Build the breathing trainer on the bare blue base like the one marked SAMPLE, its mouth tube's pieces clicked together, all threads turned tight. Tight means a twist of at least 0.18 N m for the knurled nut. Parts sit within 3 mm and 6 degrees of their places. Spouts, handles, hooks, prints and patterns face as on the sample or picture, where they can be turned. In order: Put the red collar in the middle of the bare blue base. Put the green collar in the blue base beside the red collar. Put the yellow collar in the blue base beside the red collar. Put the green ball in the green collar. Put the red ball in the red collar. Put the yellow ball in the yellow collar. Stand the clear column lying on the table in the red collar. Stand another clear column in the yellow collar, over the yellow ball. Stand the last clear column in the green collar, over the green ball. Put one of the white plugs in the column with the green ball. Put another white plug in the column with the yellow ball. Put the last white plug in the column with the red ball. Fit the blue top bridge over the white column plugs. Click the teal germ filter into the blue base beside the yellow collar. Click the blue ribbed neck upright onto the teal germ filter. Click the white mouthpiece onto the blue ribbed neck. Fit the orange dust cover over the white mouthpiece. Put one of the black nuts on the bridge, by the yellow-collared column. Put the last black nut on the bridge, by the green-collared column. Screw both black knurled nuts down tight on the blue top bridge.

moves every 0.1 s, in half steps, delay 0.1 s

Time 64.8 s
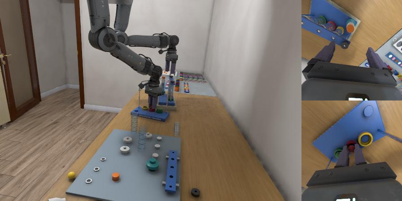C518 R510598512500600500428500570020e452502456 L539555585500600500473500596094e453503558

R500500500
hold
R500500500500498500510
R500500500500498500508
R500500500500500500500
hold
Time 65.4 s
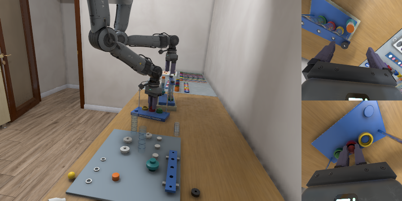C518 R510598512500600500428500569030e452502456 L539555585500600500473500596094e453503558

R500496500
R500478500
R498458498
R495432487500502500500
R492420481500504500500
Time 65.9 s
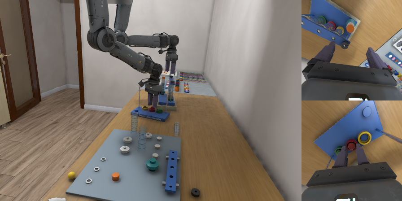C518 R510593511500600500428500569028e450503454 L539555585500600500473500596094e453503558

R492448485e492504461
R496484496e507502475
Re512502481
Re514502483
Re516500486
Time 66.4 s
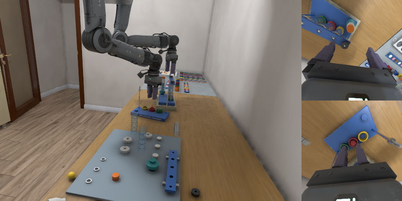C518 R508582509500600500429500571028e449504444 L539555585500600500473500596094e453503558

Re515500488
Re517500490
R495490489500502500505
R482464462500508500500
R469448434500514502500
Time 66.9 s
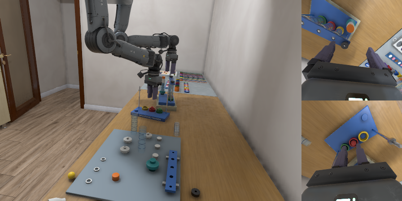C518 R508581508501600500430501571028e452504440 L539555585500600500473500596094e453503558

R462458413500516502500
R459476405500518500500
R455492400500520500500
R455500398500520500500
R455502400500518500500
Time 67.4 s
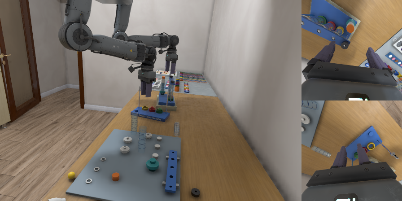C518 R498572485500600500442500581033e432501425 L539555585500600500473500596094e453503558

R457500400500518500500
R457500400500520500500e424462475
R457500402498520500500e425460485
R459500401498518500500e423462507
R457502404500518500500e424464532
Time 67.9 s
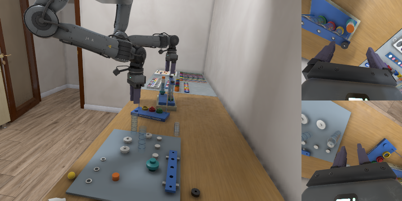C518 R485572454500600500459500591033e404489418 L539555584500600500473500596094e453503558

R457500402500520500500e434466549
R457500399500520500500
R457502399498520500500
R457500399498520500500
R457500397498518500500
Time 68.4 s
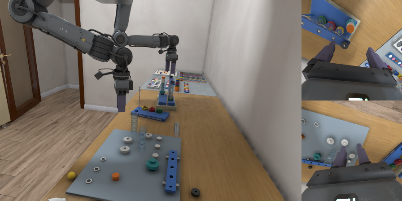C518 R472572427501600500477500597033e392483436 L539555585500600500473500596094e453503558

R457500400500518502500
R457498400500520502500
R455500400500520500500
R455502400498520500500
R457504399498520502500
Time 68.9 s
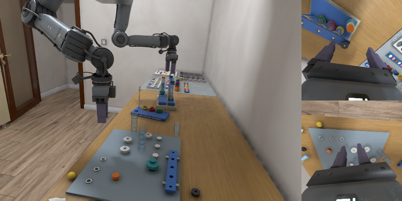C518 R461572402501600501493499600033e396487441 L539555585500600500473500596094e453503558

R459514403500518502500
R460530407500516500500
R463552417500516500500
R471570434500514500500
R483584454498508500500
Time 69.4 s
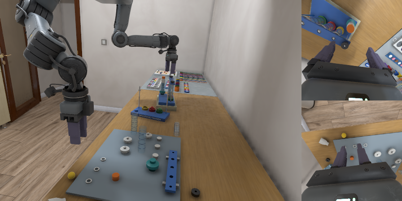C518 R450579376500600501511499599033e399488428 L539555585500600500473500596094e453503558

R489586473498504500500
R493568489
R498544498
R500520500498500502500
R500506500
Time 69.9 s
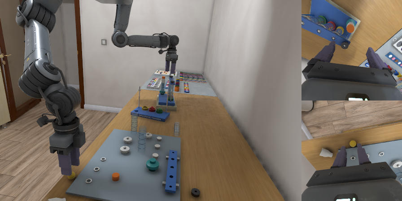C518 R447598368500600501515499599033e405490420 L539555585500600500473500596094e453503558

hold
hold
hold
R499514506
R499526510
R499528506
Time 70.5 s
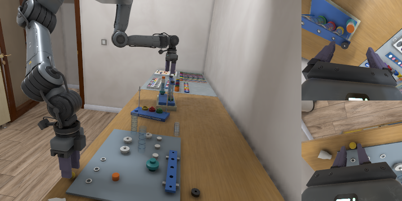C518 R446602369500600500515500599033e406491420 L539555585500600500473500596094e453503558

R498524500
R498514500
hold
hold
hold
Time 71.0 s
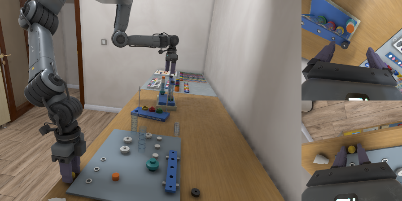C518 R446605370500600500515500599033e407491420 L539555585500600500473500596094e453503558

R500500500500500500496
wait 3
R500498500500500500496
R500498500500500500496
R500500500500500500496
R500500500500500500496
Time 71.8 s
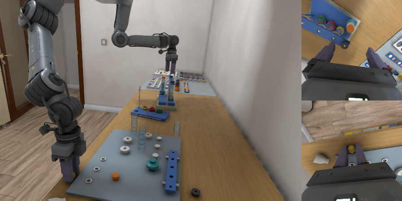C518 R446605370500600500515500599023e407491420 L539555585500600500473500596094e453503558

R500500500500500500496
R500500500500500500496
hold
R500500500500500500496
R500498500
R502482500
R504460504
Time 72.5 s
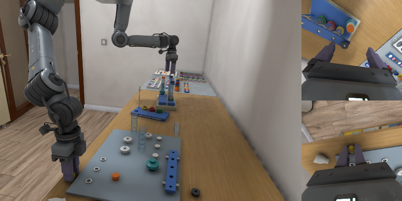C518 R446605370500600500515500599020e407491420 L539555585500600500473500596094e453503558

R507444525
R517440548502498500500
R526458573502496500500
R532480590500494500500e481496560
R537492601500494498500
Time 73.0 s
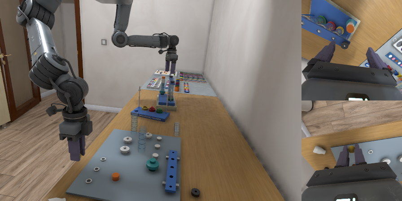C518 R451591382500600500513500599020e399489432 L539555584500600500473500596094e453503558

R537496601500494498500
R535494597500494500500
R535494599500494500500
R535496601500494500500
R535496599500494500500
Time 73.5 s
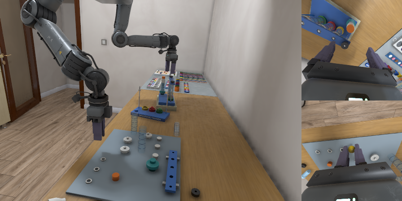C518 R460590407500600500508500600020e395486442 L539555585500600500473500596094e453503558

R535494597500494500500
R537494597500494498500
R535496597500494498500
R535496597500494500500
R537494599502494500500
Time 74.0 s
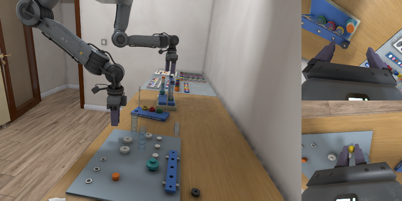C518 R470589435501600500502500600020e394485439 L539555585500600500473500596094e453503558

R537494599502494500500
R535494599500494500500
R535494597500494500500
R533494598500494500500
R535494601500494500500
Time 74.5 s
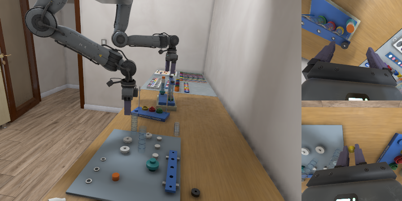C518 R480587462500600500496500600020e405492432 L539555585500600500473500596094e453503558

R535494599500494500500
R537494599502494500500
R535494599502494500500
R535494599500494500500
R535494599500494502500
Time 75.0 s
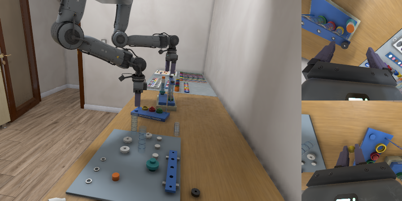C518 R491585492501600500490500600020e430502439 L539555585500600500473500596094e453503558

R535498597500494500500
R530518586502494500500
R524538569502496500500
R513544542
R506538517
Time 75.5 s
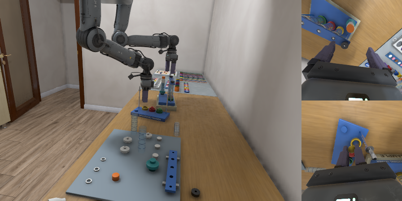C518 R498589514500600500485500599020e441502455 L539555585500600500473500596094e453503558

R500522500500498500500
R500506500
hold
hold
R500510498
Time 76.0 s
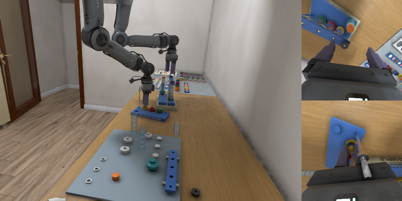C518 R499594516500600500485500599020e443502459 L539555585500600500473500596094e453503558

R502520498e508500501
R502518500e510502497
R502512500e506502497
Re502500498
R498502500
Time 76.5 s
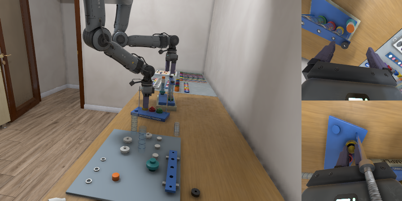C518 R499598516500600500485500599020e445502459 L539555585500600500473500596094e453503558

hold
hold
R500500500500500500510
R500500500500500500508
hold
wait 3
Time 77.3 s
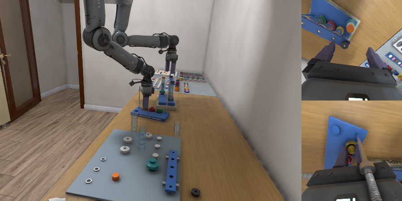C518 R499598516500600500485500599028e445502459 L539555585500600500473500596094e453503558

R500496500
R502478498
R505460494500498500513
R515450478498486502500
R529450461495474506500
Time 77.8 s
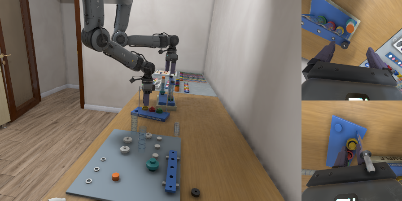C518 R501591514500600499480501598028e444503454 L539555585500600500473500596094e453503558

R538468450493468505500
R542488446493464505500
R541498444493464507500
R541498444493464507500
R541500444493464507500
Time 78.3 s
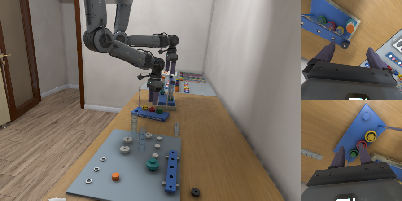C518 R511586500495600493452504587041e450504447 L539555585500600500473500596094e453503558

R541500444495464506500
R542500446495464506500
R541500444493464507500
R543500444493462507500
R543500444493464505500
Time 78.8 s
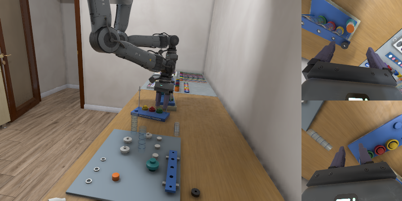C518 R523586483493598484421504562041e458503441 L539555585500600500473500596094e453503558

R543498444493464505500
R541500444493464505500
R541500444493464505500
R543502444493464505500
R542516448495466506500
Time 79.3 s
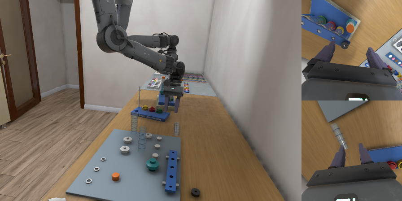C518 R535586468495597476405503530041e467502435 L539555585500600500473500596094e453503558

R535534454495470506500
R522540470496480504500
R510538487498490502500
R504524496
hold
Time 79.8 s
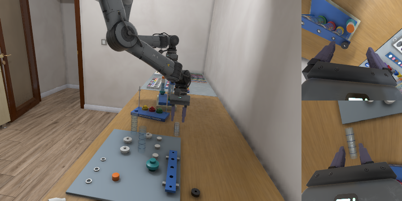C518 R540595461496596472401500514041e475499434 L539555585500600500473500596094e453503558

R500500500
hold
hold
hold
R500512496
R499524494
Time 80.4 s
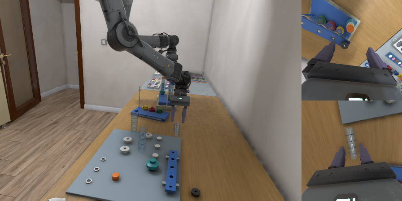C518 R541595461496596472401500514041e475499435 L539555585500600500473500596094e453503558

R499528492
R499530492
R499528494500502500500
R499524494
R498514496
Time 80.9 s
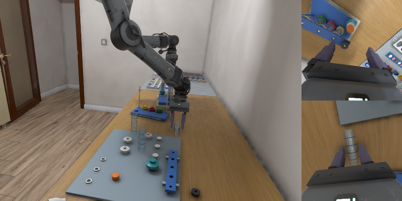C518 R540604458496596472401500515041e479498438 L539555585500600500473500596094e453503558

hold
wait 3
R500500500500500500495
hold
hold
R500500500500500500495
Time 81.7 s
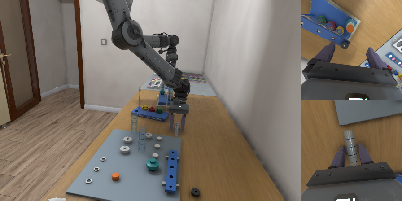C518 R540605458496596472401500515036e479498438 L539555585500600500473500596094e453503558

R500500500500500500495
R500500500500500500495
R500500500500500500495
R500500500500500500495
hold
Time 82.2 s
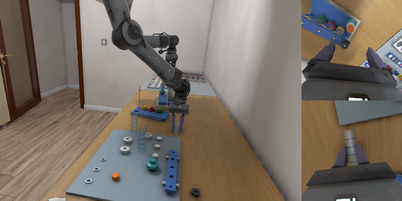C518 R540605458496596472401500515029e479498438 L539555585500600500473500596094e453503558

hold
R500490502
R498472504504500498500
R492464513511502495500
R485470522521506492500
R482478534527508489500
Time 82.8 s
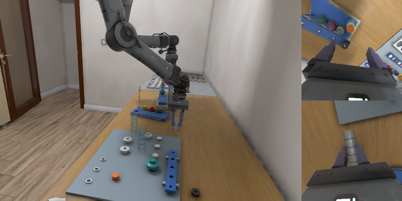C518 R539599460498598478401502517029e474500434 L539555585500600500473500596094e453503558

R480482538532510486500
R480486538532510486500
R480486538532508486500
R481484540532508486500
R480486538532510487500
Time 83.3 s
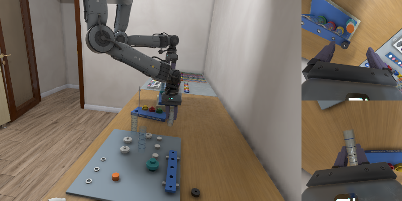C518 R533594471510599508404508527029e455503431 L539555585500600500473500596094e453503558

R480486538532510487500e439502519
R482484538532508486500e441500521
R480482538532508486500
R480482538534510486500
R480482538534510486500
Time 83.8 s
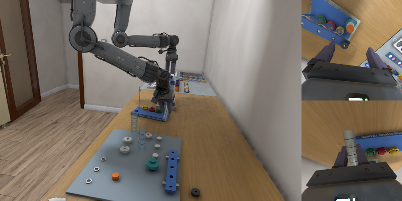C518 R528589481525590536408510538029e439504436 L539555585500600500473500596094e453503558

R482482538532508486500
R482482536532508486500
R480480536532508486500
R478480536532508486500
R480480536532510487500
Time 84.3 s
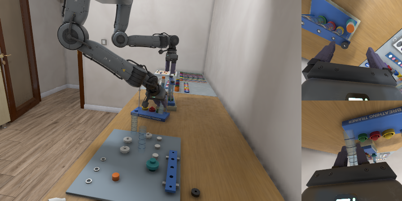C518 R522584491540571558413509549029e428502439 L539555585500600500473500596094e453503558

R480478534534510488500
R480478534534508486500
R478478534532508486500
R480478534532510486500
R480480532532510486500
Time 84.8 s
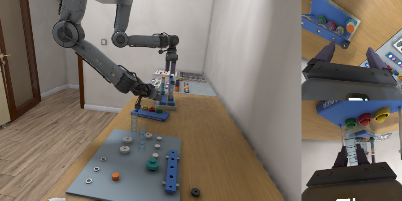C518 R516577502555541573420502559029e422500443 L539555585500600500473500596094e453503558

R480484532532508486500
R478494532532508486500
R480508530530508487500
R485522522523506491500
R493532511513504493500
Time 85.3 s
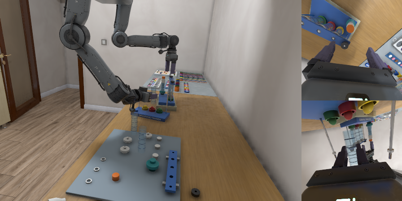C518 R511577510564514576424495565029e427502445 L539555585500600500473500596094e453503558

R498528502
R500514500502500500500
R498506500
hold
hold
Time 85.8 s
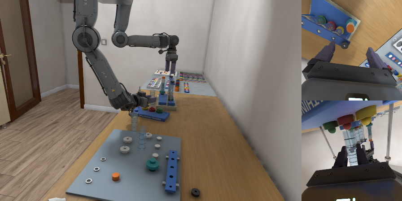C518 R510582510565510575425493566029e439504444 L539555585500600500473500596094e453503558

R500506502
R498514502
R500516502
R500514500
R498510500
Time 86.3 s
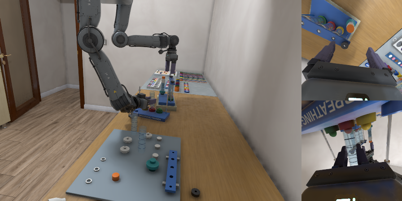C518 R510585511565510576425493565029e444504444 L539555585500600500473500596094e453503558

R498508498500500500500
R494504495e524500499
R493502493
R493504491
R493506491500500496500
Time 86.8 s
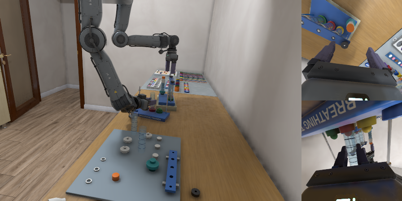C518 R511586511564512576425492565029e445504444 L539555585500600500473500596094e453503558

R492506497494500499500
R494508501486500502500
R499508506479500506500
R505506509479500508500
R504504504485500506500
